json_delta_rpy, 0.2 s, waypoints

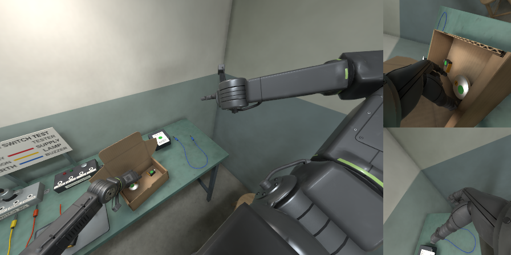R 442 -411 1261, 88 3 -47, -12 -95 -29, 81, tips 13 -10 103, 18 89 104, 3 90 105, -11 90 102, -24 88 86. L 563 -17 870, 46 5 -88, -9 100 0, 46, tips 13 0 105, 13 -79 105, 5 -37 62, -8 -34 55, -18 -33 50. Base. Camera 121 -54 1503, 61 -47 -64, -61 -79 0

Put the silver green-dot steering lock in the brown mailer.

{"right": {"position": {"x": -0.3, "y": 0.3, "z": -0.1}, "rotation": {"roll": -0.1, "pitch": 0.0, "yaw": 0.0}}, "left": {"position": {"x": -1.9, "y": 1.7, "z": 53.7}, "rotation": {"roll": -1.4, "pitch": 0.2, "yaw": 1.5}, "grip": 0.55, "thumb": {"thumb_x": 0.0, "thumb_y": -1.1, "thumb_z": 0.0}, "index": {"index_x": 0.0, "index_y": 1.4, "index_z": 0.0}, "middle": {"middle_x": 0.0, "middle_y": -0.4, "middle_z": -0.5}, "ring": {"ring_x": 0.0, "ring_y": -0.1, "ring_z": 0.6}, "little": {"little_x": 0.1, "little_y": 0.0, "little_z": 0.3}}, "base": {"forward": 0.1, "left": -0.1, "turn_left": 0.0}}
